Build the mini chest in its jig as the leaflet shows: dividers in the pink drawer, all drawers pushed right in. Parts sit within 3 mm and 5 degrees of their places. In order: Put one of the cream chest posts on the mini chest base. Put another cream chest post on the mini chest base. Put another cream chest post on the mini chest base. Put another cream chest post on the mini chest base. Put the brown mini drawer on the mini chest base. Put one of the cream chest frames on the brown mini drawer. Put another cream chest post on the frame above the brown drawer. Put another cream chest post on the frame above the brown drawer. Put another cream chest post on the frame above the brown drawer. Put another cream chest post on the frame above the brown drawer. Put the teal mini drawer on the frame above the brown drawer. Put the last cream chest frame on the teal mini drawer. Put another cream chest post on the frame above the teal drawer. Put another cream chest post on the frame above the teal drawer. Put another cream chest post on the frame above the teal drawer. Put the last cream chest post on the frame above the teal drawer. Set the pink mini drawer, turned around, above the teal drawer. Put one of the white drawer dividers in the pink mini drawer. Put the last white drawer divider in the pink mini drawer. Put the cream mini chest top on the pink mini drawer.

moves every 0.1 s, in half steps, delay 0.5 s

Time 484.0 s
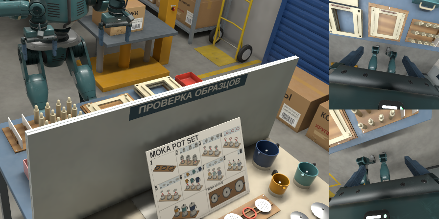C535 R401707609500600500414500449110e327663601 L475688623500600500414500448110e508642690

hold
B504501501
B515504503
B529508506
B542511508
B551513510
B555514511
B556515511
B553514511
B546512510
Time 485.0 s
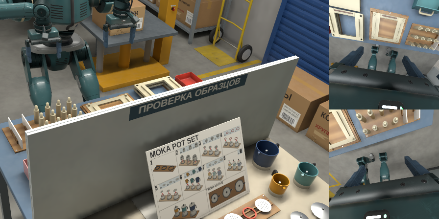C535 R408707603501600500415500448110e333663596 L483687618500600500415500447110e513642686

B535509507
B521506504
hold
hold
hold
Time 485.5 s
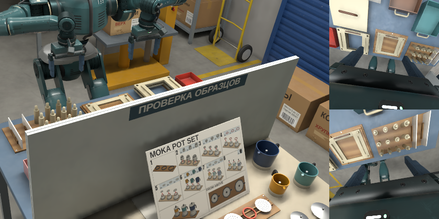C535 R436707582500600500417500444110e360663573 L509688600500600501417500444110e536642670

hold
hold
hold
hold
E499497
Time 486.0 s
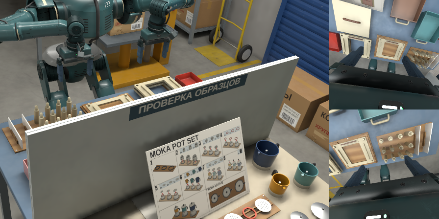C535 R442707578500600500418500443110e369663565 L516687597500600500418500443110e545642665

E493484
E484466
E480457
E484465
hold
hold
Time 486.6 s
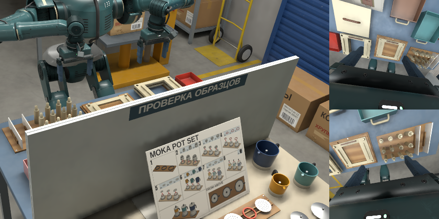C535 R442707578500600500418500443110e369663565 L516688597500600501418500443110e544642665

hold
hold
hold
hold
R505522496500500500460 L509516518500500500460
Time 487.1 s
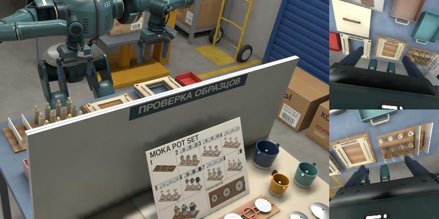C535 R442707578500600500418500443110e369663565 L516688597500600501418500443110e544642665

R510548490500500500460 L522536539500500500460
R516572484500500500460 L535552558500500500462
R520588482500498500460 L542562570
R521596480500498500460 L543568575
R519592479500500500460 L543568575e537532576
R516576484500500500464 L543566575e532532580
R511556488 L543566575e527536581
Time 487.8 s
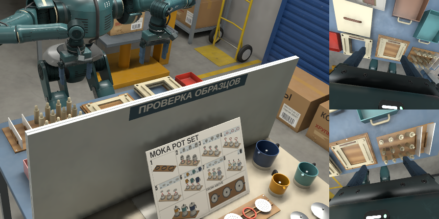C535 R443712576500600500418500443097e370666565 L518691601500600500418500443095e548644669

R506530495 L545568576
L545568576
R500500500498500499500 L543568575500498500500
L543568575
L543566575
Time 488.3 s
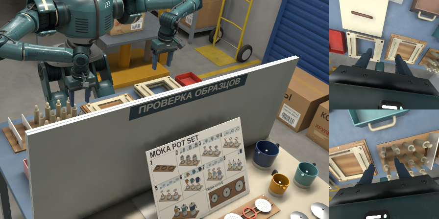C535 R448736571499600501418500443052e374676563 L529709621500600500418500443066e559654690

L543566575
L545568576
L541566574
L535554562
L527540545
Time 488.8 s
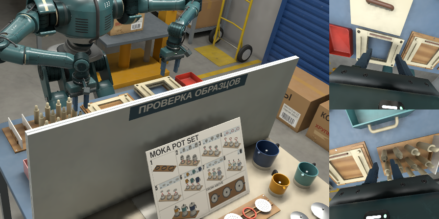C535 R449740571500600500418500442034e375677563 L540726640500600500418500442066e562665714

L515522525
L504508508
hold
hold
R502518497
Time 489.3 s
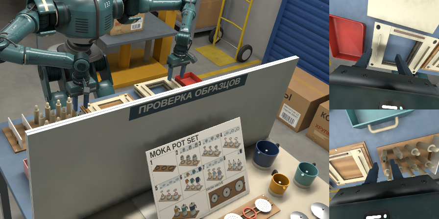C535 R449740571500600500418500442034e375677563 L552745662500600500418500442066e557674735

R502540494e506508499
R501558496
R501562498
R502554501
R500538500
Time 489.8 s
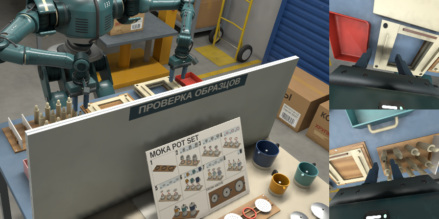C535 R449740571500600500418500442034e375677563 L553748665500600500418500442066e556675738

R500518500
hold
hold
R500500500501500498479
hold
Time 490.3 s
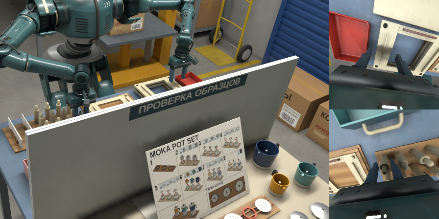C535 R450754570500600500418500442034e377682563 L553748665500600500418500442066e556675738

hold
hold
hold
hold
R500496500
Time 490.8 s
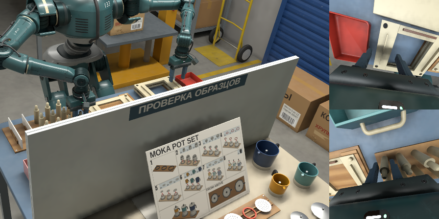C535 R450756570500600500418500442032e377683563 L553748665500600500418500442066e556675738

R502476501
R508456506
R534458518
R561472534
R581486545
R588494548
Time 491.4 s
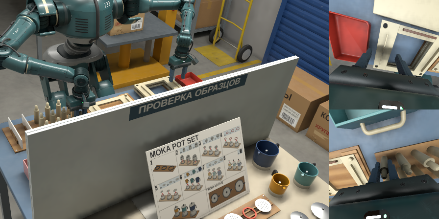C535 R450756570500600500418500442021e377683563 L553748665500600500418500442066e556675738

R592498550500500500500
R593498551e604500511
R592500553
R592498550
R592498550
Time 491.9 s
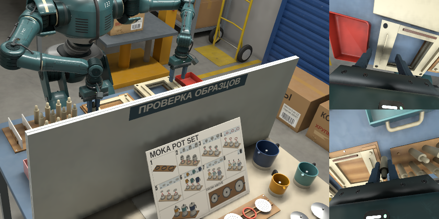C535 R464748578500600500418500442021e389681561 L553748665500600500418500442066e556675738

R592498550
R592500553
R589500551
R574498541
R555498530
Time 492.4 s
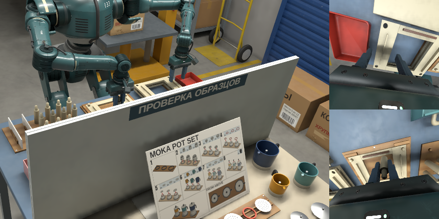C535 R489747592500600500418500442021e417682566 L553748665500600500418500442066e556675738

R529500515
R509500504
hold
hold
hold
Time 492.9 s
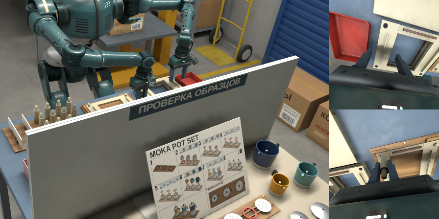C535 R512747605500600500418500442021e441684579 L553748665500600500418500442066e556675738

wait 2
R501510498499502502500
R501518498497502501500
R500524500
R500524500
R500524500
R500522500
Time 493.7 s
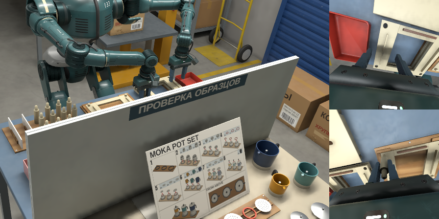C535 R514747607500600500418500442021e444684581 L553748665500600500418500442066e556675738

R500516500
hold
hold
R500506500500500500515
hold
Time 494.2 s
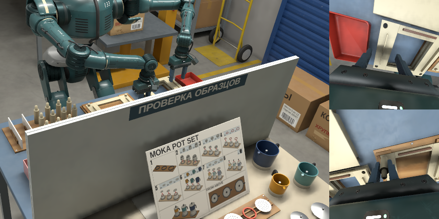C535 R514753606500600499418499443021e444687582 L553748665500600500418500442066e556675738

hold
hold
R500494500
R500474500
R498452499
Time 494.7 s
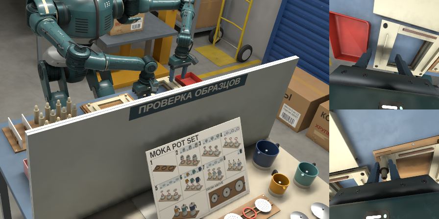C535 R514755606500600499418499443030e444687583 L553748665500600500418500442066e556675738

R492432497
R480424494500500500497
R451448483
R422480473
R403496468
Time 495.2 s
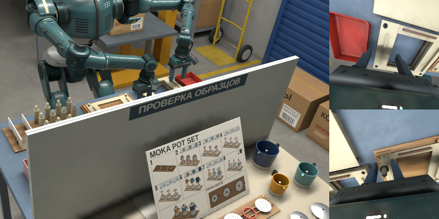C535 R514751606500600499418500443036e444686582 L553748665500600500418500442066e556675738

R399502467
R399504467
R400504466
R400504466
R397504466
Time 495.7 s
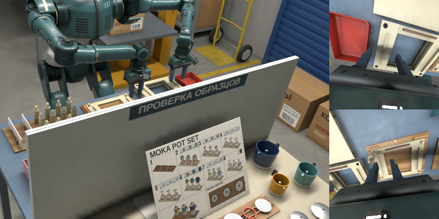C535 R501738602501600499418500443033e435679574 L553748665500600500418500442066e556675738

R397504466
R400504466
R400504466
R403504468
R420504475501498503500
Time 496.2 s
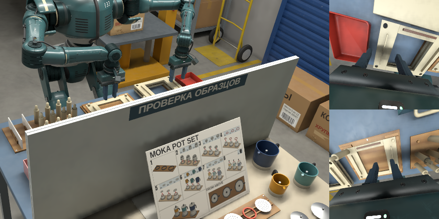C535 R474738592501600499418500443033e408678563 L553748665500600500418500442066e556675738

R440502481
R468502490502500501500
hold
R500500500
hold
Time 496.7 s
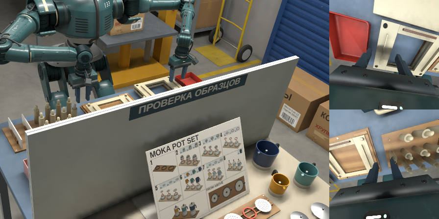C535 R447739583501600499418500443033e378678562 L553748665500600500418500442066e556675738

hold
R501520498
R501542498
R500560500
R500566500e510520500
R500556500
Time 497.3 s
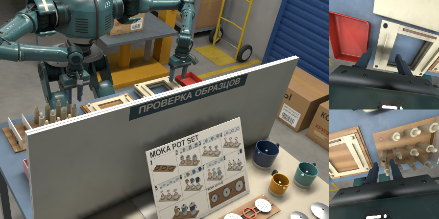C535 R441739581500600500418500443033e368678565 L553748665500600500418500442066e556675738

R500538500
R500520500
hold
hold
R499500502500500500480
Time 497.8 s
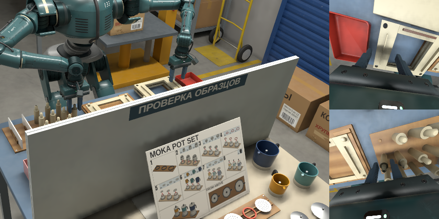C535 R441753581500600500418500443033e370682565 L553748665500600500418500442066e556675738

hold
hold
hold
R500494500
R502474501
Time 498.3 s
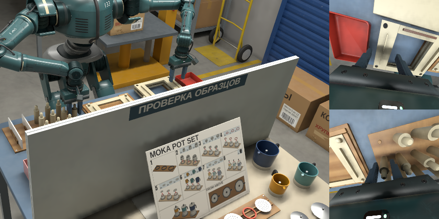C535 R441757581500600500418500443033e371684565 L553748665500600500418500442066e556675738

R507452505
R523450523
R543462546
R563480564
R570496575
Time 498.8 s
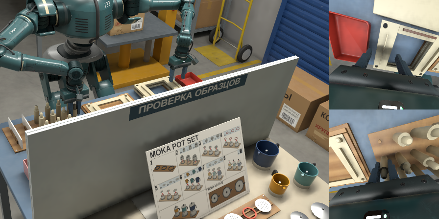C535 R441756581500600500418500443021e370684565 L553748665500600500418500442066e556675738

R575504578
R577504579e616512504
R577502579e616508514
R575502578e614510524
R574502580
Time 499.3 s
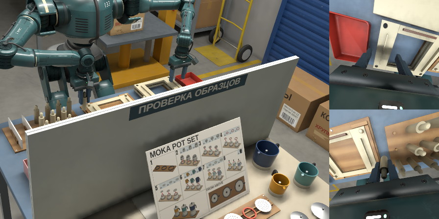C535 R450746590500600499418499443021e382682562 L553748665500600500418500442066e556675738

R574500580
R575502578
R574502577
R563502564
R547502549
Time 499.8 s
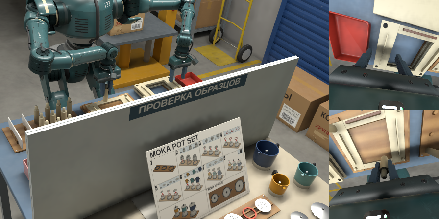C535 R473747614499600500418499443021e414685565 L553748665500600500418500442066e556675738

R524502526
R507500507
R501500498500502500500
hold
hold
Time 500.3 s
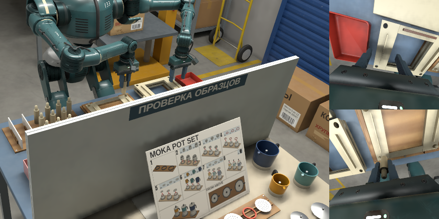C535 R490747633499600500418499443021e440688579 L553748665500600500418500442066e556675738

hold
hold
R498506499
R497512501499500497500
R499520502
R500524500
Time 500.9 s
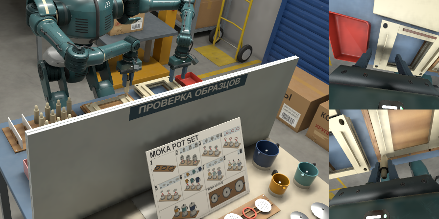C535 R494747637500600500417500443021e443688582 L553748665500600500418500442066e556675738

R500524500
R500522500
R500516500
hold
hold
R500504500500500500515
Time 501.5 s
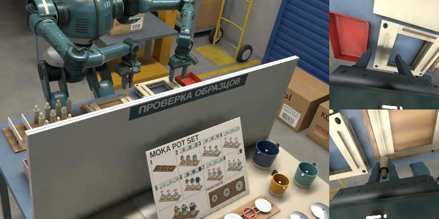C535 R493751637501600500418500443021e443690582 L553748665500600500418500442066e556675738

hold
hold
hold
R500486500
R500464500
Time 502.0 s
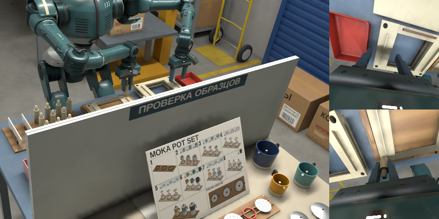C535 R493754637501600499418500443021e442691582 L553748665500600500418500442066e556675738

R497442498
R490426493
R475434480500500500497
R448462462
R428488446
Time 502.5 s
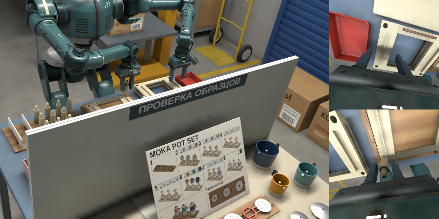C535 R493754637501600499418500443036e443691582 L553748665500600500418500442066e556675738

R420500440501498503500
R417502441
R417504441
R417504441
R415504440
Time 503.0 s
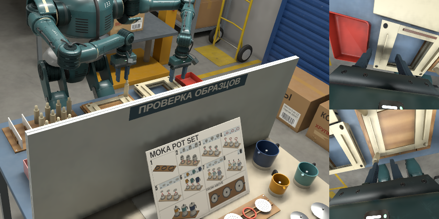C535 R485738631501600499418501443033e437683576 L553748665500600500418500442066e556675738

R418504439
R418504439
R418504439
R419502442
R427502448
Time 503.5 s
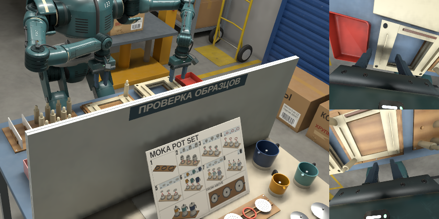C535 R462739614501600500418500443033e411682564 L553748665500600500418500442066e556675738

R443502459
R465502474500498500500
R483500489
R497500498
hold
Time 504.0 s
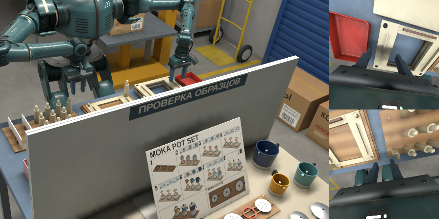C535 R440739597501600500418500443033e376680563 L553748665500600500418500442066e556675738

hold
hold
R500520500502502501500
R500542500
R500558500
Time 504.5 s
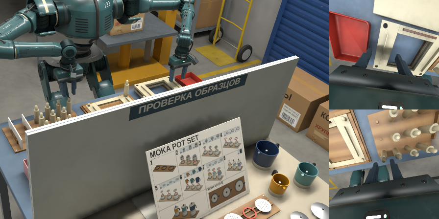C535 R433740592501600500419500442033e363680567 L553748665500600500418500442066e556675738

R502564501
R502556501
R500538500
R500518500
R500506500
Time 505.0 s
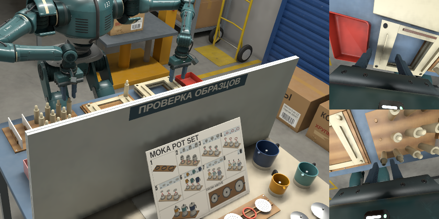C535 R433746592500600500418500443033e363682567 L553748665500600500418500442066e556675738

hold
R500500500499500502480
hold
hold
hold
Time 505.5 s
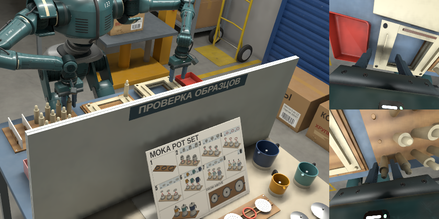C535 R434757592500600500418500443033e364687567 L553748665500600500418500442066e556675738

R500496500
R504474498
R513454495e506474492
R542458485500502500490
R571474474
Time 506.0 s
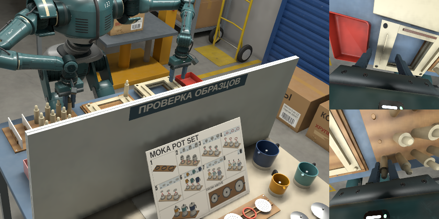C535 R434757592499600500418499442021e365687567 L553748665500600500418500442066e556675738

R593488467
R601496465
R602498463
R601498462
R586498469499502497500
